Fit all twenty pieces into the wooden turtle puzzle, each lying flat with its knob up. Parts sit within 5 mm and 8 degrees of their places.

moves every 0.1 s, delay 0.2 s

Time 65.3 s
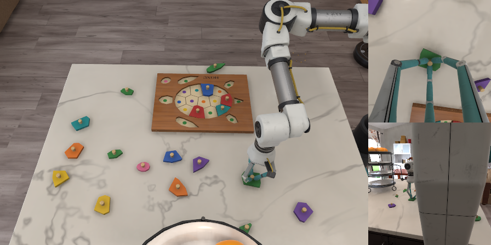C553 R560744380500600500406500533009t500490699i510506699m490506699e576645468

R498470510500505500500
R493464521500510500500i492495497
R485467538499518498500e506499536
R478476555499526498500e510501547
R471486569499532497500
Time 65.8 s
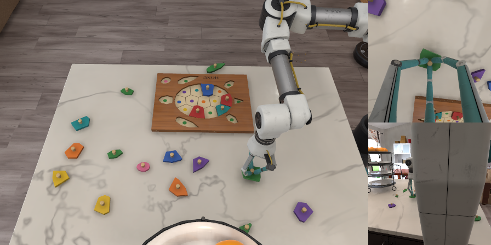C553 R559736382500600500407500537009t500490699i510506699m490506699e576644471

R468494577499537497500
R466496581498539497500i491495496m508496497e522498558
R466498582498540498500e524500555
R466498583498540498500t500507498i490495496m509495497e526502552
R466499583498540498500t500508497i490494496m510495496e526501546
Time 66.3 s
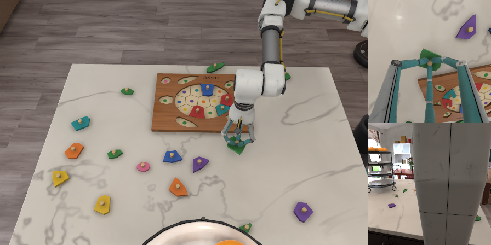C553 R546730410503600497435504576009t500490699i510506699m490506699e582643494

R467502581497539498500i489494496e525503540
R469506577497538499500i489493496m511494496e524504535
R473510567498533500500t500508497i488493495m512493495e520506527
R479512553498526500500t500509497i487492495m513493495e514507518
R486513535499517500500
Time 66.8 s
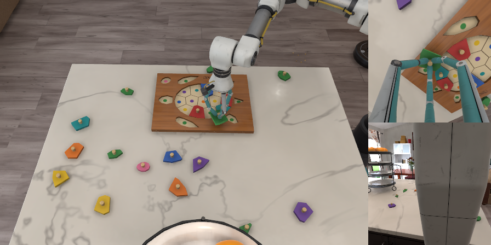C553 R532732442503600491484509598009t500490699i509506699m490507699e593644514

R493511519500510500500i486492494
R497507508
hold
hold
hold
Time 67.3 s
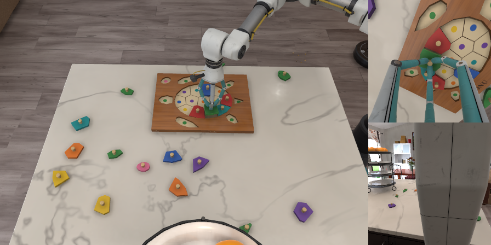C553 R527736454501599489504511599009t500491699i509506699m490507699e597645520

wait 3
R502498498
R502498497
R502498496
hold
R501499498
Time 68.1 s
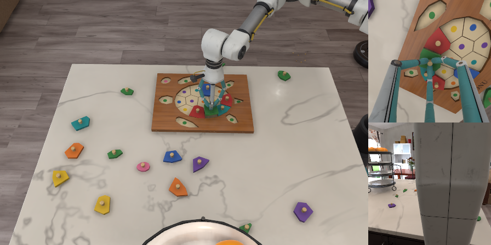C553 R527737454501599490505510599009t500491699i509506699m490507699e597645520

hold
hold
R501499499499500500500
R502500499
R502502499
R501504499
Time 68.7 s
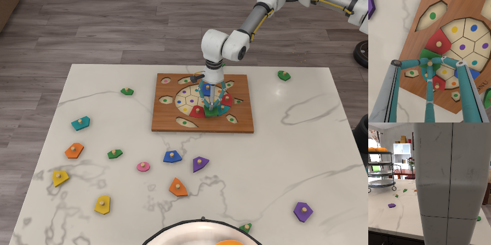C553 R527737453501599489505511599009t500491699i509506699m490507699e597645519

R501505499
R501505499
R501504501
R501502503
R501501503502500500500
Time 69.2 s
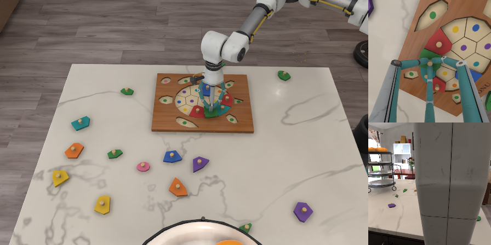C553 R527739453501599489505511599009t500491699i509506699m490507699e597646519

R501501502504500500500
R502502499506500500500i486493495m514493495
R502503497507500500500
R502503495507500501500
R502504494506500501500
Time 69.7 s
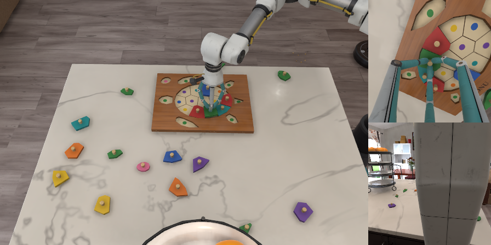C553 R527740455501600493505507600009t500491699i509506699m490507699e596645518

R502503495505500501500t500508497i488494495m513494495
hold
Rm512494495
Ri486492494m514493494
Rt500509497i484492494m515492494
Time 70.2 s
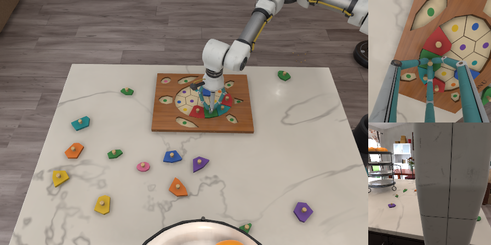C553 R527741454500600500505500600009t500491699i509507699m490507699e593643515

Rt500510496i483491493m516492493
R501499499t500506498i490495496m510495496
Rt500501500i498499500m502499500
R501498499t500499500i501500500m499500500
Rt500498500i501501500m499501500
Rt500498500i502501500m498501500
Rt500497500i502501500m498501500
R501495499t500492500i506503500m494503500
R501488500t500486500i511505500m489506500
R501483498t500483500i514507500m486507500
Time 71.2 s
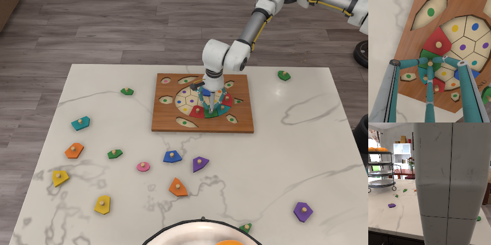C553 R527741453500600500505500600016t500487699i512509699m487509699e593643514

R501482495
R499484487500499500500
R495484472500498500500e485504479
R491484455500497500500t500500501e477504465
R488487437500496500500e470507451
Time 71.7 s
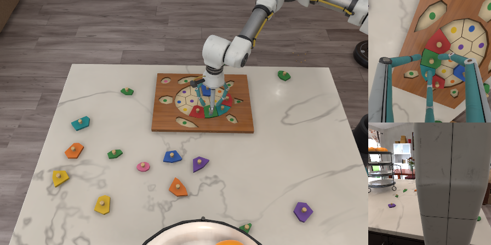C553 R526736451500600500504500600050t500469699i527516699m473516699e593642514

R485491425500495500500e466507438
R484494418500494500500e467509431
R484498416500494500500
R484502417500494501500
R485506422500495501500
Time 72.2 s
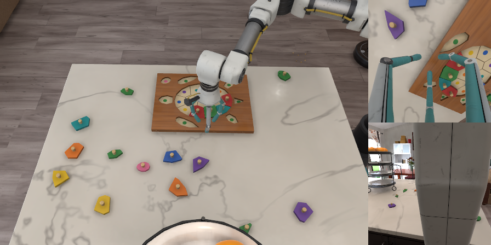C553 R521732426501600500498500600050t500469700i527516699m473516699e583643497

R488511433500495501500
R491513448
R495513468
R498509483499499501500
R500505494
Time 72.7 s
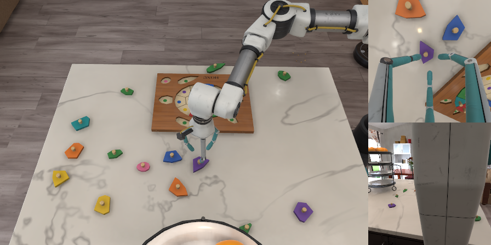C553 R515736398501600500491500600050t500469700i527516699m473516699e576645469

hold
hold
hold
hold
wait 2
R502498502
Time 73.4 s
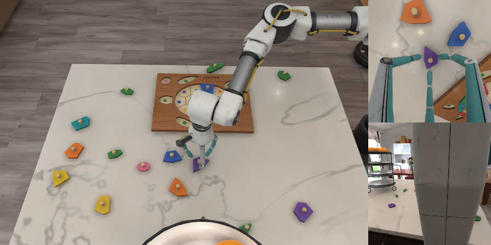C553 R514738395500600500491500600050t500469700i527516699m473516699e575646464

R502498504
hold
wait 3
R503505501t500505500i496497500m503498500
R503511500501500500500t500511500i492495500m508495500
R503514500t500513500i490494500m510494500
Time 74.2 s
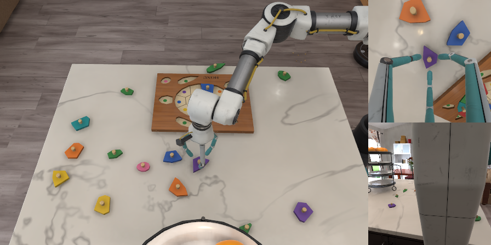C553 R514738395500600500491500600050t500469700i527516699m473516699e575646464

R503512500t500513500i490494500m510494500
R502508501t500506500i490494500m510494500
Rt500506500i496497500m508495500
Ri496497500m504498500
Rt500504499i496498499m502499499
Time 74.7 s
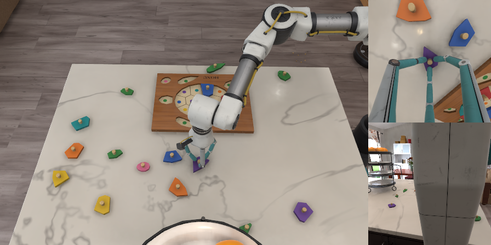C553 R515743395500600501491499600019t500486700i514508700m485509699e575646463

Rt500511496i486492495m512493495
R502497501t500516493i479488491m519489492
R502490501t500511496i485491494m513492495
R502481502500499500500i487492494m512493495
R501470507500494500500t500508497
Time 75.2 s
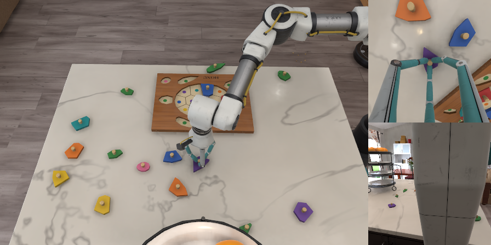C553 R515744395500600501491500600009t500490699i510506699m491506698e575646462

R500464514500487500500e501501512
R499467525500476500500e502501519
R497476534500466500500e503502523
R496486542500457500500t500511497i485491494m514493495e504500526
R495493547500451500500e505501528
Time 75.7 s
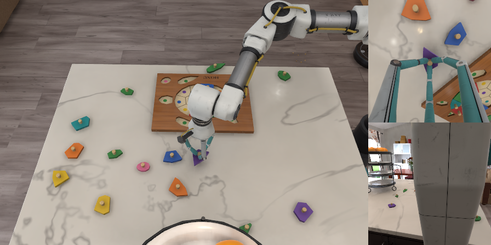C553 R514734398500600500479500598009t500490699i510506699m490505698e576646468

R495496550500448499500t500513495i483489492m516491493
R495498551500447499500t500513495i481488492m517490493
R495499551500446499500
R494499551500446500500i482489492m517491493
R494498551500446500500t500512496e508503524
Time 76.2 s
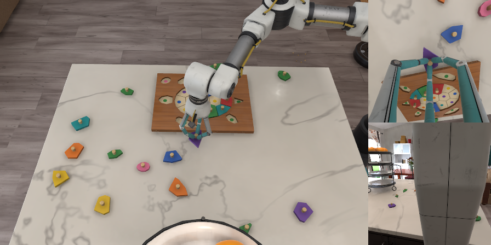C553 R511730416500600500424500565008t500491699i510506699m491505699e578645481

R494498551500446500500
R495499550500446500500t500511496i483490492m515491493
R495499551501446500500i483490493m515492494
R495499550501446500500t500510496i484490493
R494498550501446500500i483490493
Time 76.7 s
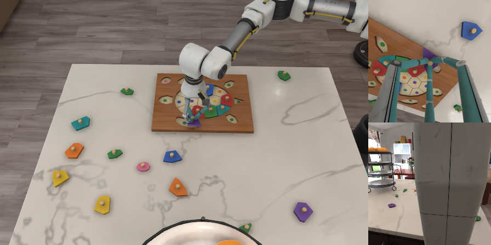C553 R508730437500600500400500496008t500490699i510506699m491506698e582645494

R494498550500446500500e507504514
R494498550500446499500t500512496i482489492m516491493e507507512
R495498550500446499500t500513495i481489491m518491492
R495499549501447500500m518490492
R495503549500447500500
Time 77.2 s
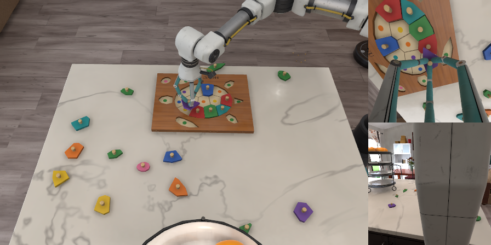C553 R505730457500600500429500429008t500490699i510505699m491505698e586645503

R495506546500449500500i479488491
R496511540500456500500t500514495i479488490m519490491
R497515532501465500500
R499515521501477501500
R500513511501486501500t500511496i482489492m516491493
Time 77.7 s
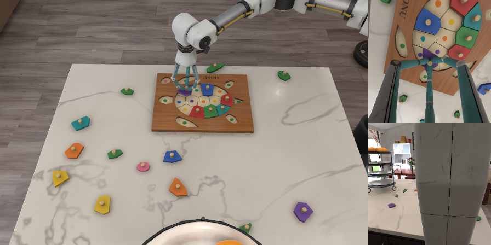C553 R502732476500600500492500400008t500490698i510506699m491505698e589646509

R501508505t500509497i485491493m513493495
hold
Ri484491493
R502499499500500500500
hold
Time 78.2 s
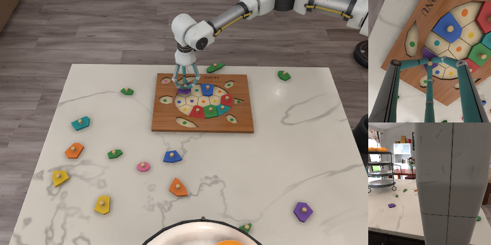C553 R501737482500600501514501401008t500490699i510505699m491505698e590648510

hold
R502500498499501499500
R501502498499502499500
R501504497498503498500
R501505497
R501505498499502499500
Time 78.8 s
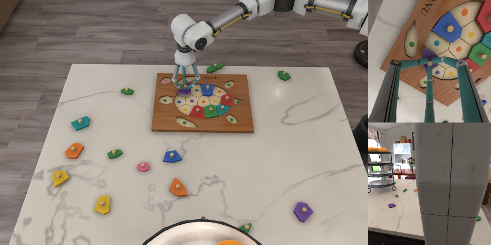C553 R501738482501600500513500401008t500490699i510505699m491505698e590649509

R502505498
R502504499
R501503500
R501502501
R501501501
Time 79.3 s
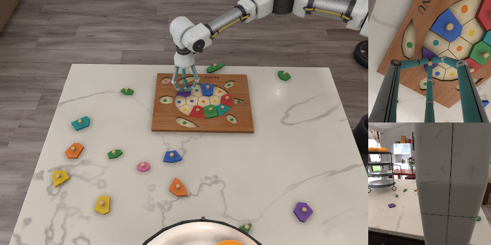C553 R501741481502600498511498401008t500490699i510505699m491505698e589650508

R502501500
R502501500
hold
hold
R502499499t500507498i488493495m510495496
Rt500502500i496498499m503498499
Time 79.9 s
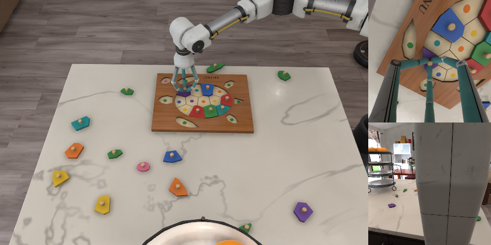C553 R501741482502600498511498401008t500490699i510506699m491505698e589651507

Rt500499500i501500500m499500500
Rt500499500i501501500m499501500
R502498499t500498500i502501500m499501500
R502497499t500498500i502501500m498501500
R502490499t500493500i505503500m494503500
R502484499t500488500i510506500m489506500
R504482496t500483500i513508500m486508501
R508483492i510506500
R516484480
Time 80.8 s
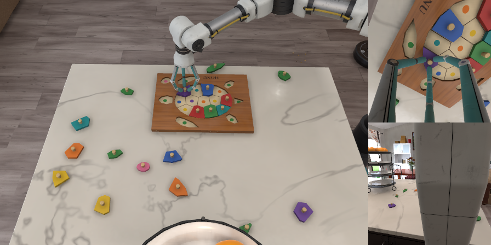C553 R501740482502600498511498401025t500481699i517510699m483509699e589650508

R525484467i502501500
R536485452m499501500e506495508
R546489439e504498506
R552493431e503498503
R555496427e498500497
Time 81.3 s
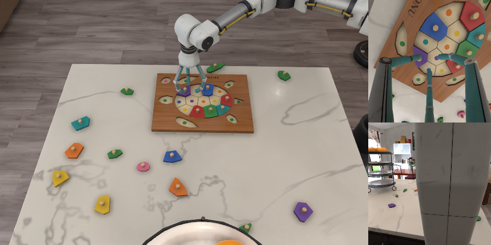C553 R507733473502600499511498401049t500469699i527516699m473515700e591646512

R556497426e493500490
R556498425e491500487
R556499426500500500500e486501479
R556498425e484500475
R556499426e481503469
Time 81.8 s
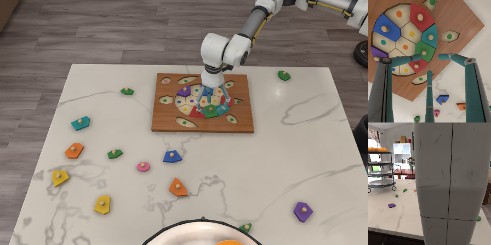C553 R528732445501600499511499401050t500469699i527516699m473516700e592645512

R555498426e479503463
R555498426e478503458
R555499426e478502454
R556499426e478504449
R556499426500500500500e479503444
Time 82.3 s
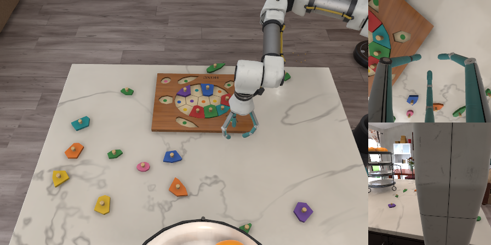C553 R548732419501600499511499401050t500469699i527516699m473516700e585645501

R556498427e480504437
R556498427
R555498427
R555499427
R554502428
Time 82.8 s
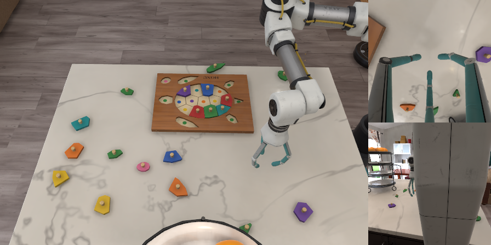C553 R572732387501600500510500401050t500469699i527516699m473516700e577646478

R553505431
R546510442
R537513454500500501500
R524513471
R515511484
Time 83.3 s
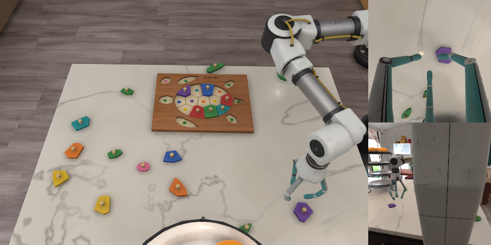C553 R593733358501600500511500401050t500469699i527516699m473516700e576647448

R507507494
hold
hold
hold
hold
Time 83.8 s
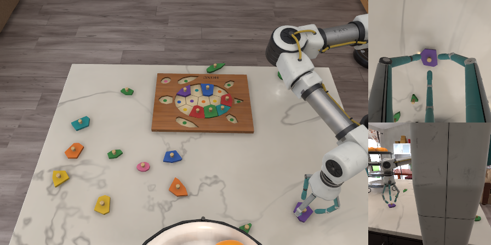C553 R599738350500600500510500401050t500469699i527516699m473516700e577648438

R500505501t500505500i495497500m505497500
R499511502t500510500i490495500m510494500
R499515502t500511500i490494500m510494500
R500513502499500500500t500511500i490494500m511494500
R501508502t500511500i491494500m510494500
R501504502t500503499i495497498m505497498
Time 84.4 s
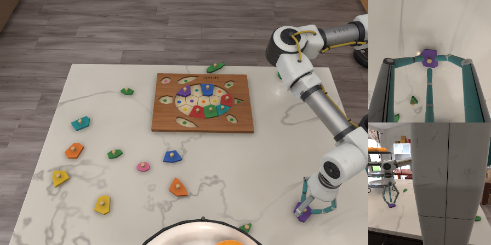C553 R599741350500600500511500401031t500478699i519511699m481511700e577648438

Rt500512496i483490493m517490493
Rt500503500i498499500m501499500
R501499501t500508498i490495497m510494497
R501497501t500518493i477487489m524486489
R501491501t500528487i465480480m536479480
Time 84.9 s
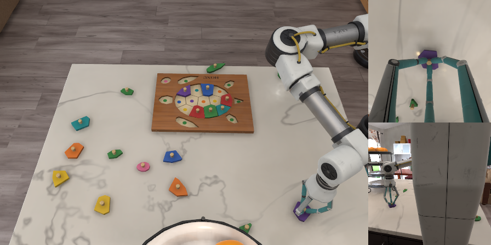C553 R599743351500600499510499401010t500487699i510505698m491505699e577649438

R500482502500499500500t500526489i467480482m533480481
R495470509500498500500t500524489i468480482
R488463518500497500500m533480481
R477467533501495500500
R468476547502493500500t500525489i467479481m534479480
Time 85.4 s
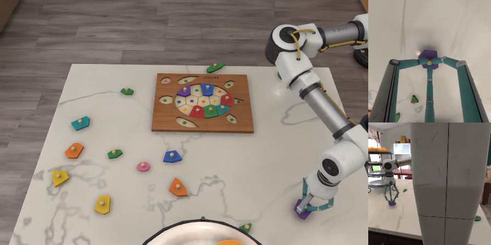C553 R598738352500600499512499401007t500489697i508505698m492505698e577648440

R459487558502491500500
R453493565502490500500t500526489i466479480
R451497569502489500500
R450499571502489501500
R450499570502489501500
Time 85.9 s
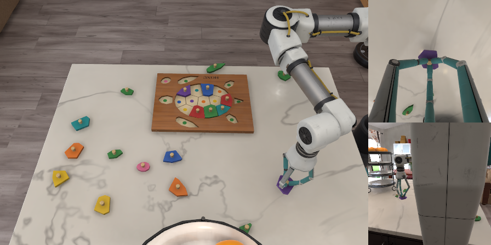C553 R585731368500600501521501402007t500489697i508505698m492505698e575645459

R450499570502489501500e512510559
R449498570502489501500e515513556
R450499571502489501500t500525489m535479479e517512553
R450500571503489501500e517502546
R450500571503488501500e517499541
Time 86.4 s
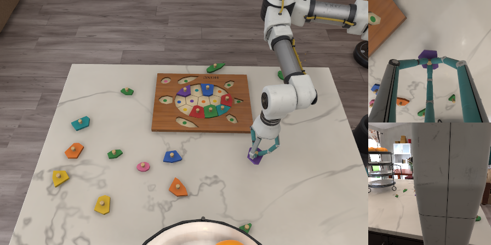C553 R561730399499600503537503407007t500489697i508505698m492505698e579645485

R450499570502488501500
R450499570502489502500
R449499570502489502500e515495527
R449499570502489502500e513497522
R449499570502489502500e511501518
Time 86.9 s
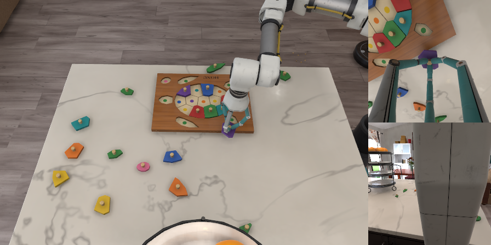C553 R540731427497600505551506414007t500489697i508505698m493505698e586644503

R450499569502489502500e509501514
R451502568502489502500e505504508
R454506565502489502500
R460511556502490502500
R468513545501492502500
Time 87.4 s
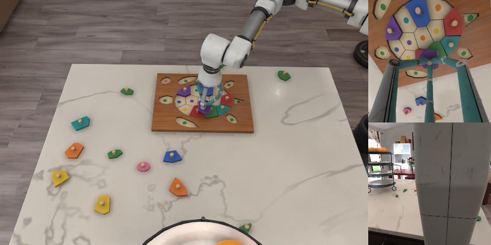C553 R519731455495600506564508423007t500489697i508505698m493505698e591644512

R480513530
R489511516501497501500
hold
hold
R501500500
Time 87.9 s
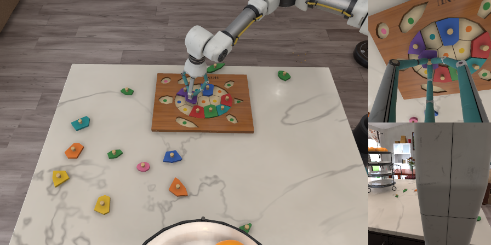C553 R508737470493600507570510429007t500489697i508505698m493505698e592645512

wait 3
Rt500525490m535478479
hold
R502498497
hold
hold
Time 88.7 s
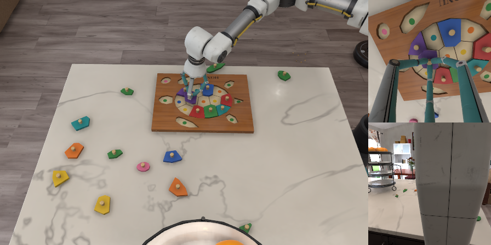C553 R507738470493599507570510430007t500489697i508505698m493505698e592646512

R501499498
hold
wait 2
R502498499499501500500
R504499500498502499500
R505501500497502499500
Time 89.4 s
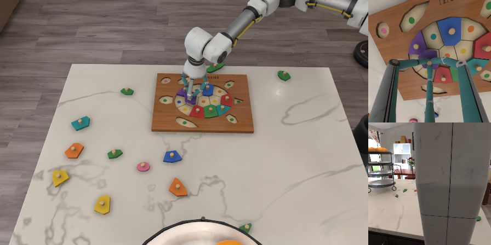C553 R507738469493599507570510430007t500489697i508505698m493505698e591646512

R504503500
R503503499
R504502497
R504501496499501499500
R504501497498501498500
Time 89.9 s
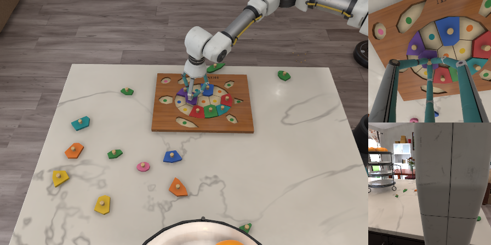C553 R508739469494600505569508428007t500489697i508505698m493505698e592646513

R502502499497500497500
R501502500496500496500
R500503501495500496500
R499503501495500496500
R499503501496500496500
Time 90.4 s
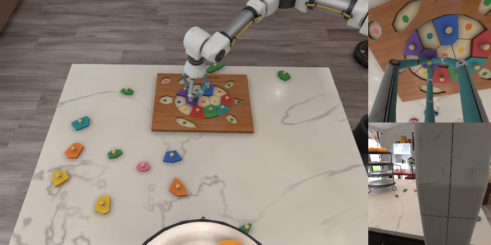C553 R509740469497600502569504427007t500489697i508505698m493505698e592647512

R500502501497500497500
hold
hold
hold
Rt500522492i468481482m532479481
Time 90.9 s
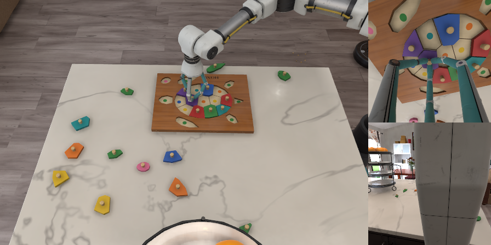C553 R508741469502600496569496427007t500489697i508505698m493505698e591650511

Rt500510497i485491494m515490493
R501498499t500499500i500500501m500500501
Ri501501500m499501500
Rt500499500i501501500m499501500
R501497499t500499499i501501499m499501499
R502491499t500496500i503501500m497501500
R502484499t500488501i511506500m488506500
R503482496t500483502i515508501m484509501
R504484491i513507501m486508501
